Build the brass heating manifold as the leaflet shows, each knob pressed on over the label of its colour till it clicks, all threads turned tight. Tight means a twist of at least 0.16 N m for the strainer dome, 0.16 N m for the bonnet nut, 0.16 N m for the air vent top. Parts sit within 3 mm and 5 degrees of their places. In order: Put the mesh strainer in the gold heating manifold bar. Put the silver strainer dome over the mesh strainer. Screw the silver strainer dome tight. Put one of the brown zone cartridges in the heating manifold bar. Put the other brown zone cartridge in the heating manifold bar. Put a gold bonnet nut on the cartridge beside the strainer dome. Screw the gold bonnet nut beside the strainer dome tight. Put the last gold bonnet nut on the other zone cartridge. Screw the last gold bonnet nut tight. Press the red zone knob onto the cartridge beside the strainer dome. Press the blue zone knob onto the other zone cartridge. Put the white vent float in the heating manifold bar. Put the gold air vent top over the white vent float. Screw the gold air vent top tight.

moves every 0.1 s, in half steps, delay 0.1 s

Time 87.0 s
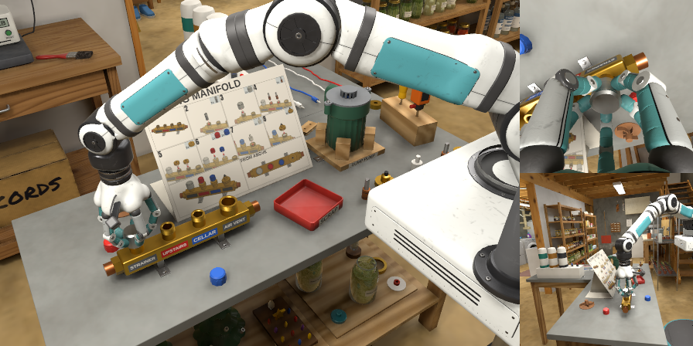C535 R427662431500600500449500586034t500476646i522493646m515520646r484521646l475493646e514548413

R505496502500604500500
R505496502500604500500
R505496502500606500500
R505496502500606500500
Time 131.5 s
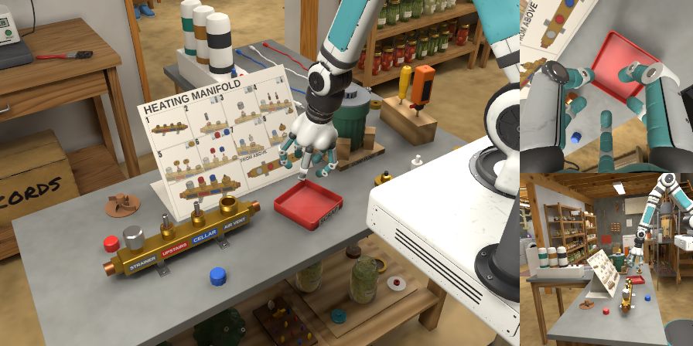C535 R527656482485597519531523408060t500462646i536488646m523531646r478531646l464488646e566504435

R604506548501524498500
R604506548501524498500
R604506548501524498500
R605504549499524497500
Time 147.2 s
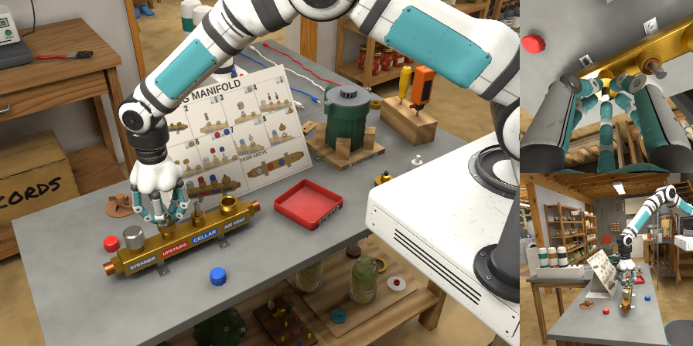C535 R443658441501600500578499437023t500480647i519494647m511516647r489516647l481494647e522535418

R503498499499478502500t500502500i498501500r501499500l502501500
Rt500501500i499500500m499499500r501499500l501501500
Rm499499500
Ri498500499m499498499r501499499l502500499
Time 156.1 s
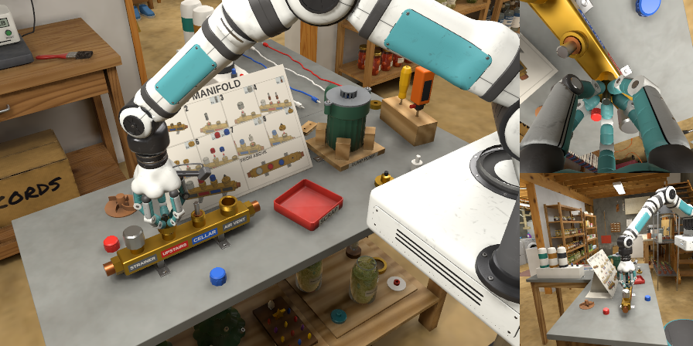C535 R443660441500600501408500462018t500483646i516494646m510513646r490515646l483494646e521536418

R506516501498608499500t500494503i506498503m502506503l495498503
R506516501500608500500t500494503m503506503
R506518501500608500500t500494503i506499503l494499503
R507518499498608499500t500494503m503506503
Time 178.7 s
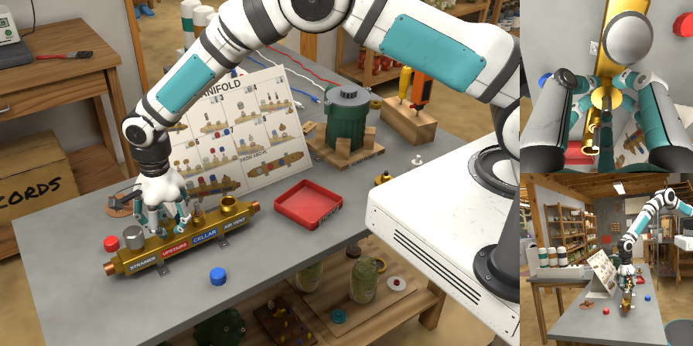C535 R443666441500600500517500599035t500474646i525492647m516521646r486520646l476492646e520539419

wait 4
R504494500
hold
Rt500522488i470510481m482475482r517476482l528510482
Rt500525485i466511477m480472478r519473478l532511478
Rt500527484i463511474m478470475r520470476l535512475
R504494500500504500500t500528482i462512472m477469473r521469473l536513473
R504494500500522500500
R504494500500540500500t500528483
R504494500500532500500m475470473r522471474l536510474
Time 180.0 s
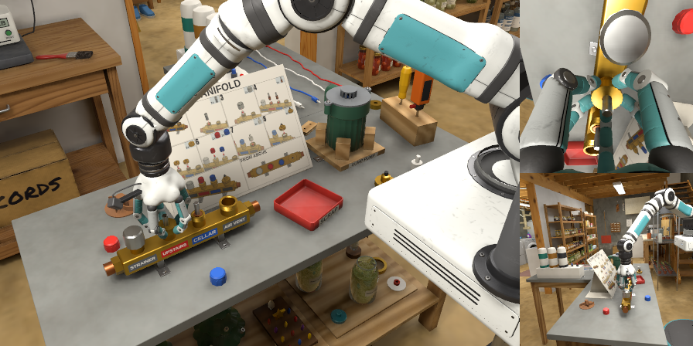C535 R443666441501600500527500596035t500475646i525490646m518519646r486520645l477494646e520539419

R502494501
Ri463517472m471473473r519469475l536506475
hold
R502494501499504502500i463518472m470473473r518469475l536505475
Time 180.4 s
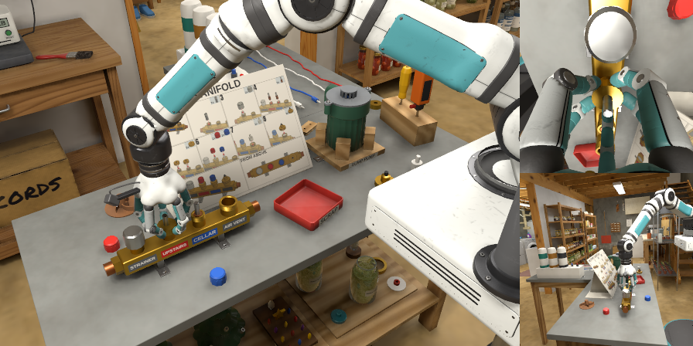C535 R443666441501600500536500593035t500475646i524489646m519518646r487520645l477495646e520539419

R502494501499514502500
R502494501500524500500
R502494501500520500500
Rl536505474
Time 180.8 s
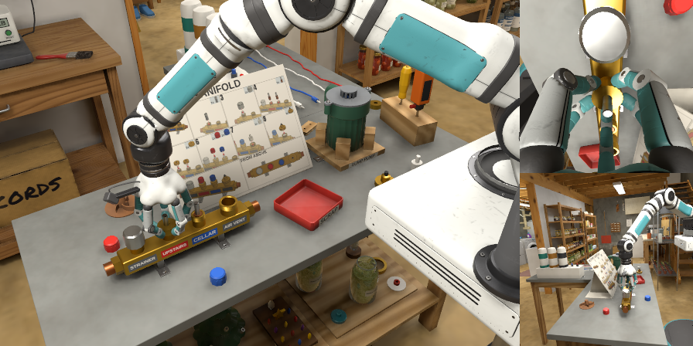C535 R443666441500600500545500589035t500475646i524490646m518519646r486520645l477494646e520539419

Ri464518471m470473472
hold
Rt500521488i471515480m479477481r515476483l529505482
Rt500508496i489506495m491492495r506491495l511502495
Rt500499500i500500501m500500501r500500501l500501500
Ri500499500m500501500r499500500l499500500
Rr499500500
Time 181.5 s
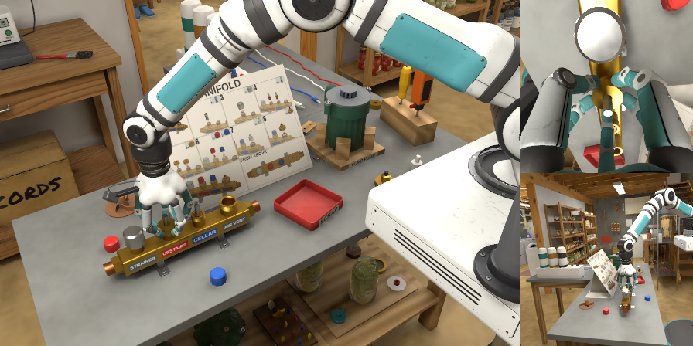C535 R443665441500600500547500589038t500473646i526489648m519520647r486522646l475494646e520538419

Rt500500499i500501499m500501499r500500499l500500499
Rt500498499i502500499m501502499r499502499l499499499
Rt500497499i504500499m502503499r498502499l498499499
Rr498502499l498499499
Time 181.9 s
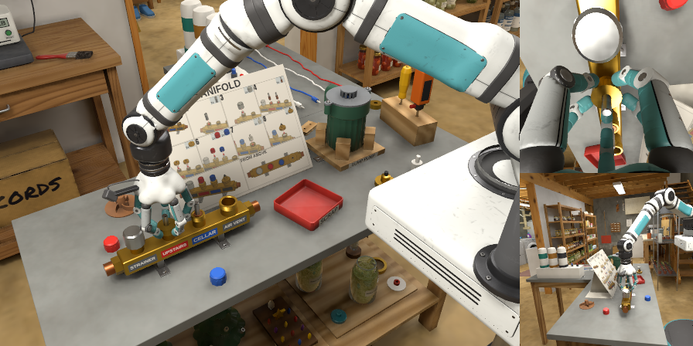C535 R443665441500600500547500588043t500470646i528488646m520522646r484523645l473493646e520538419

Rt500499500i502500500m501502500r499501500
Rm500502501r499501501l498499501
Rt500500501i501501500m498502501r499501501l498498501
Rr499501501
Ri501502500m498501500
Rt500499500r499501500
Rr499501500
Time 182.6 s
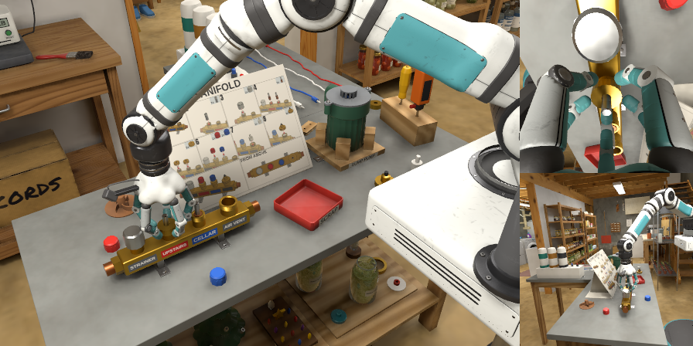C535 R443665441500600500547500588048t500468646i531490646m519525646r482526646l470490646e520538419

hold
R504480500
R504450500
R516426498500496500500t500496500i504499500m502504500r497503500l496498500
R540420498500490500500t500494500i506498500m503505500r496505500l494498500
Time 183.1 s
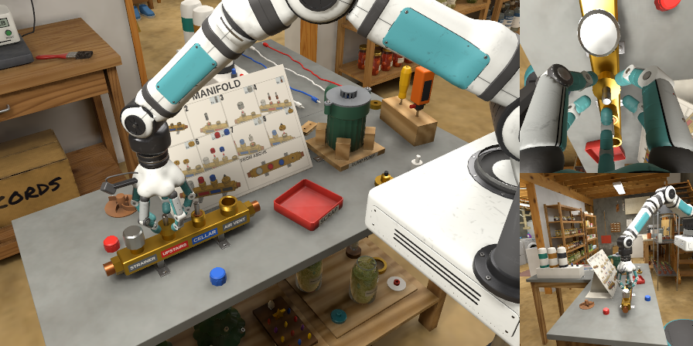C535 R444657441500600500546500589049t500467646i531490646m519526646r481526646l470490646e523532418

R559430500502486505500i505498500m503505500
R568450499505484513500
R560470498506486520500
R543482497510490526500
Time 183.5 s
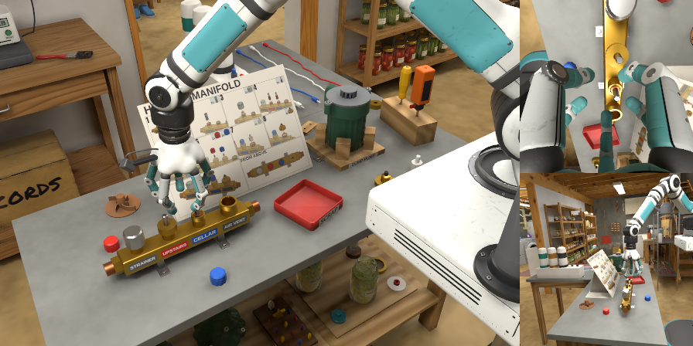C535 R456645441490600503537501593060t500462646i536488646m522531647r478531646l465488646e536516416

R531488498512494532500
R527490499512496533500
R524490500511496529500
R521492498509496524500
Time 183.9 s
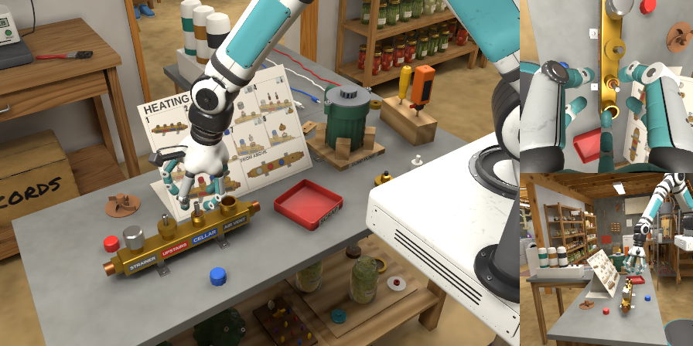C535 R461643441468594511533500595060t500462646i536488646m522531647r478531646l464488646e545507413

R514494498506498516500
R507496499503500508500
hold
hold
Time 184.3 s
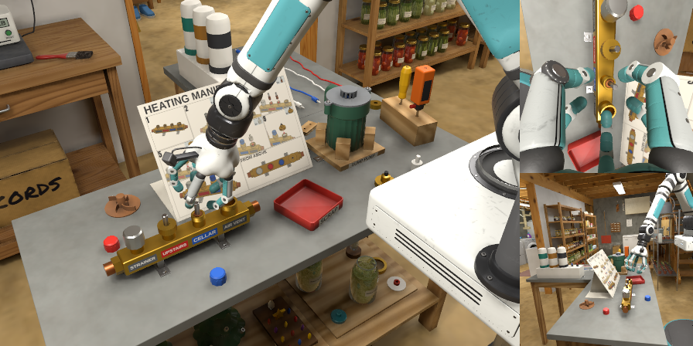C535 R462643441461591513532500595060t500462646i536488646m522531647r478531646l464488646e547506413

hold
hold
hold
R502500501
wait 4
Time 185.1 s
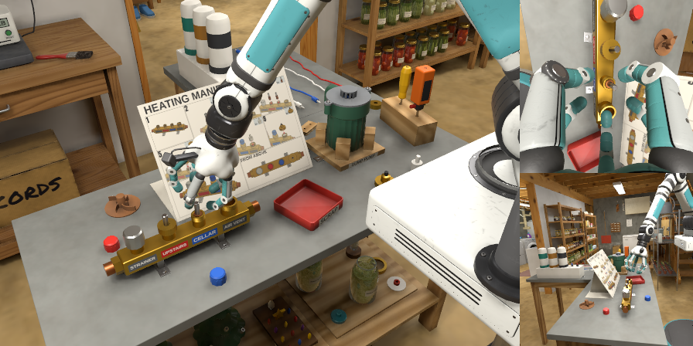C535 R462643441461591513532500595060t500462646i536488646m522531647r478531646l464488646e547506413

B500495500
B501485500
B502474500
B502464500
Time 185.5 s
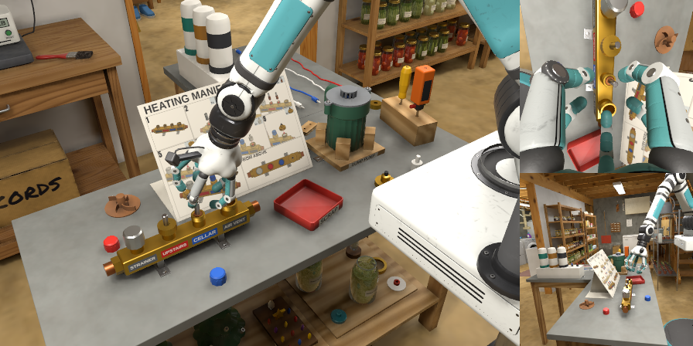C535 R467643444461591513532500595060t500462646i536488646m522531647r478531646l464488646e552506416

B503455500
B503447500
B504442500
B504437500
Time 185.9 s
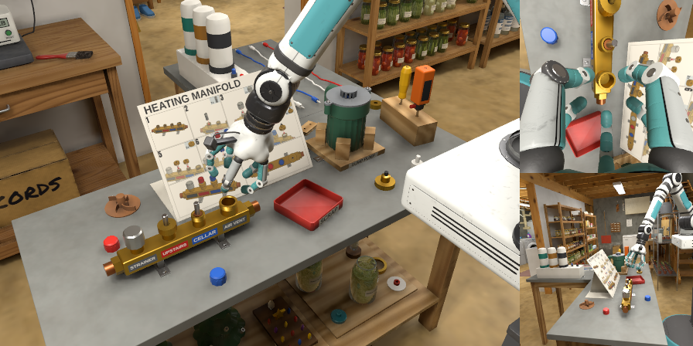C535 R485643457461591513532500595060t500462646i536488646m522531647r478531646l464488646e570506429

B504434501
B504432501
B504433500
B504435500
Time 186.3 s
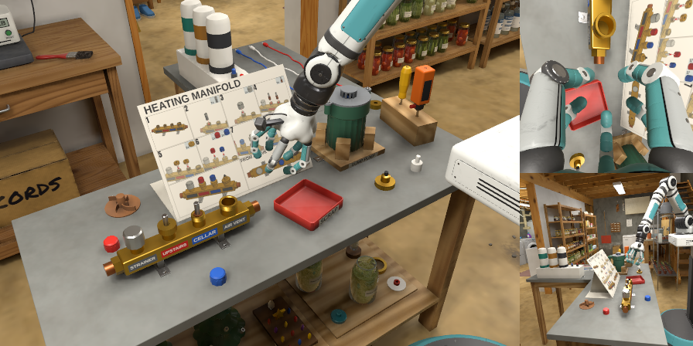C535 R509643473461591513532500595060t500462646i536488646m522531647r478531646l464488646e594506445

B504438500
B504443500
B503450500
B502459500
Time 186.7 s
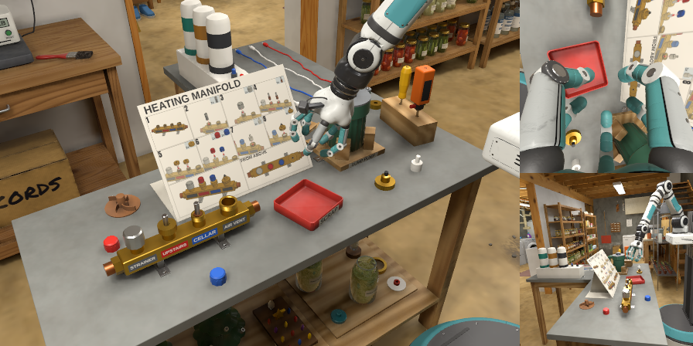C535 R529643488461591513532500595060t500462646i536488646m522531647r478531646l464488646e614506459

B502468500
B502478500
B501488500
hold
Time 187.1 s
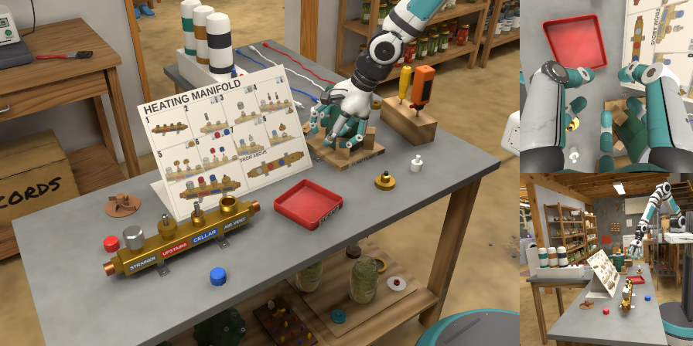C535 R538643494461591513532500595060t500462646i536488646m522531647r478531646l464488646e623506465

hold
hold
hold
hold
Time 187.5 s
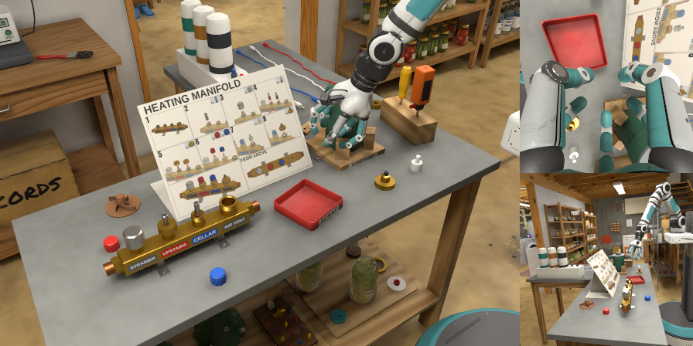C535 R537643493461591513532500595060t500462646i536488646m522531647r478531646l464488646e623506465

hold
hold
hold
R503466499
R505434504
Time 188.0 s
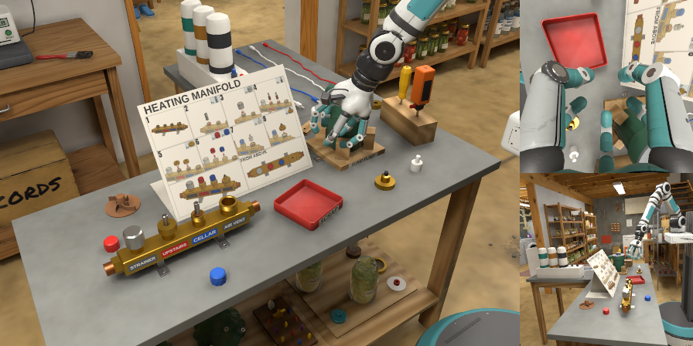C535 R538643493461591513532500595060t500462646i536488646m522531647r478531646l464488646e624505465

R517424527503500499500
R529438552505498498500
R539464576508498497500
R544488589511500496500
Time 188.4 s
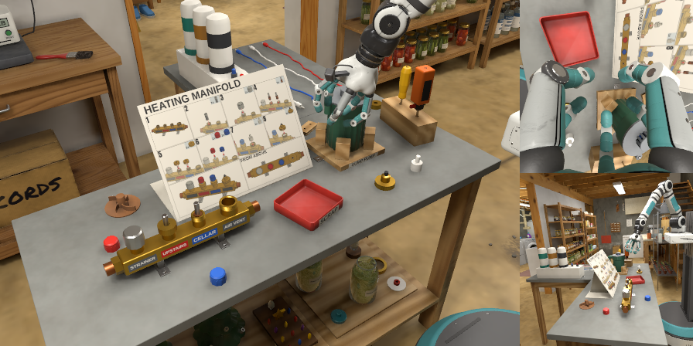C535 R542628501461591515531497595060t500462646i536488646m522531647r478531646l464488646e634499465

R546498594511502496500
R548498595509502495500
R547498597509500495500
R547498597509500495500
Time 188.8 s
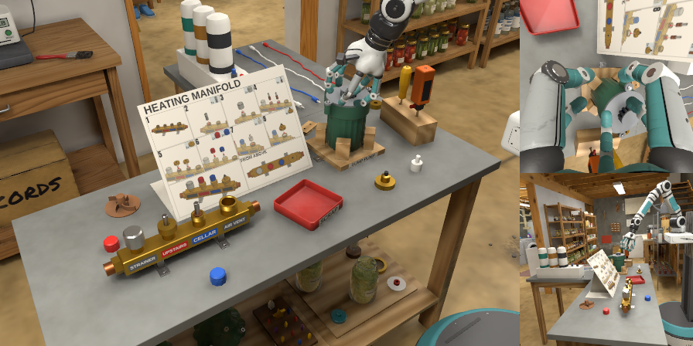C535 R551628522464591521531490594060t500462646i536488646m522531647r478531646l464488646e636500472

R548498595509502495500
R548498595509502495500
R548498595509500495500
R548498595509500495500
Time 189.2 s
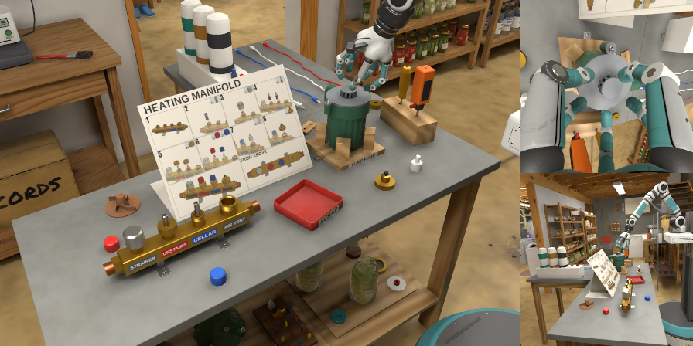C535 R561628543468591527531483594060t500462646i536488646m522531647r478531646l464488646e638501479

R548498595509500495500
R548498595510502493500
R546496594508502492500
R546498594505500493500
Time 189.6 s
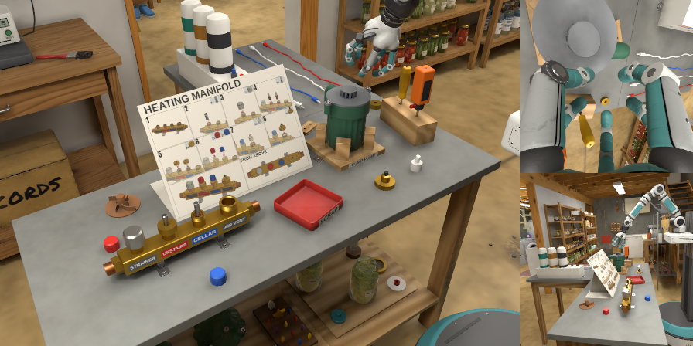C535 R571628564472590532530477592060t500462646i536488646m522531647r478531646l464488646e639505487

R548498595503500493500
R548498595502500490500
R546496594500500489500
R546498594498500490500
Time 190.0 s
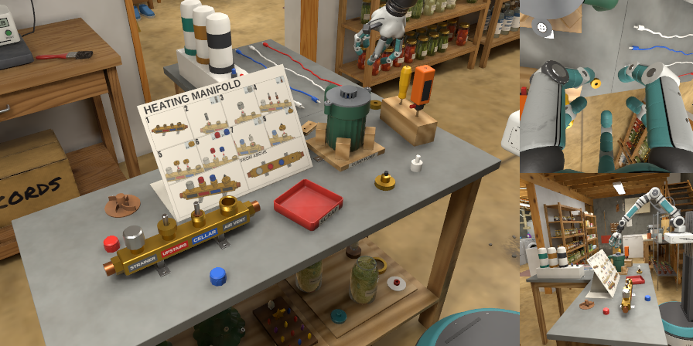C535 R581628585478592533528474592060t500462646i536488646m522531647r478531646l464488646e641510497

R546506594495500491500
R545516592493500490500
R539540580490500489500
R531566564484498486500
